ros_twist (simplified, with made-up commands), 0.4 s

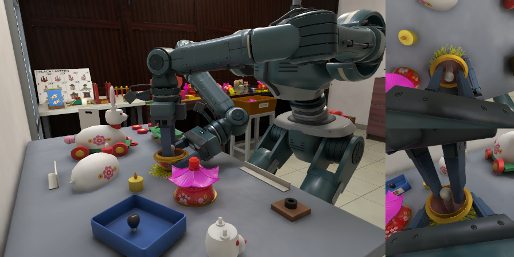R 537 45 22, 91 -15 -39, -16 -99 1, 84. L 537 43 55, -1 0 -100, -66 -75 0, 32. Base. Camera 798 576 262, -51 -82 -26, -85 53 -3

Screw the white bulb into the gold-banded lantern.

right_twist: {linear: {x: 0.000, y: 0.000, z: 0.000}, angular: {x: 0.00, y: 0.00, z: 0.00}}
right_gripper: {position: 0.074}
left_twist: {linear: {x: 0.000, y: 0.001, z: 0.008}, angular: {x: 0.00, y: 0.00, z: 0.00}}
left_gripper: {position: 0.040}
cmd_vel: {linear: {x: 0.000, y: 0.000}, angular: {z: 0.000}}
